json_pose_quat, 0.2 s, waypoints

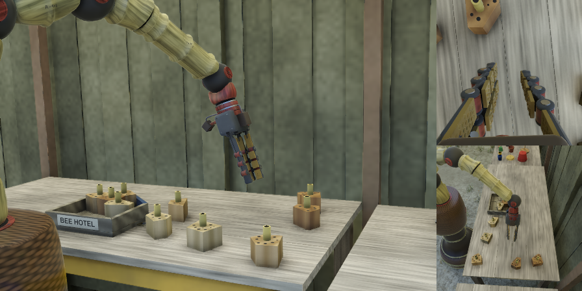R 567 -459 141, -9 -33 -94, -96 26 0, 32. Camera -735 -701 416, 96 24 -15, 24 -97 -3
{"arm": {"position": [0.567, -0.459, 0.141], "rotation": [0.139, 0.597, -0.783, 0.104], "gripper": 0.032}}

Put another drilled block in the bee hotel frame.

{"arm": {"position": [0.574, -0.517, 0.140], "rotation": [0.147, 0.544, -0.820, 0.097]}}
